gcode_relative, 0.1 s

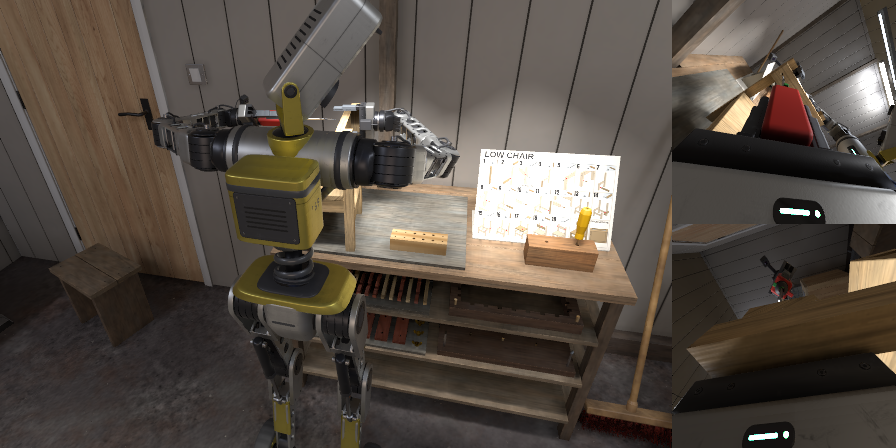R 537 48 1137, -16 99 0, -1 0 -100, 74. L 536 266 1137, 16 -99 1, -70 -11 70, 42. Base. Camera -804 -377 1620, 80 27 -53, 29 -96 -4

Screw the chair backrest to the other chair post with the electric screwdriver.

T2 G91 G1 X0.0 Y0.0 Z0.0 A0.0 B0.0 C0.0 S31.8
